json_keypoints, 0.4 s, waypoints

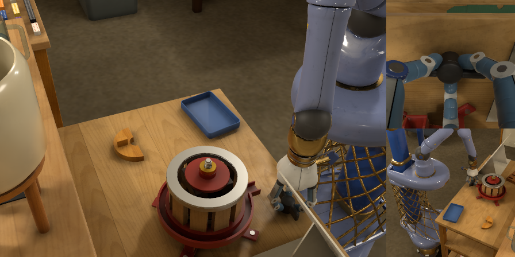R 363 212 24, 0 0 -100, 51 86 0, 24, tips 0 -20 147, 16 10 146, -19 11 147. Base. Camera 851 703 843, -32 -66 -68, -91 41 3
{"arm": {"points": [362.8, 212.6, 143.5, 351.9, 193.5, 23.5, 374.2, 231.5, 23.5], "thumb": [0.0, -20.0, 146.8], "index": [15.9, 9.6, 145.9], "middle": [-18.6, 10.9, 146.6]}, "base": [0.0, 0.0, 0.000]}

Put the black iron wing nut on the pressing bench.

{"arm": {"points": [363.6, 212.0, 144.1, 355.8, 198.5, 24.1, 371.6, 225.4, 24.1], "thumb": [0.0, -21.0, 143.8], "index": [15.4, 9.1, 143.4], "middle": [-17.1, 8.4, 143.1]}}
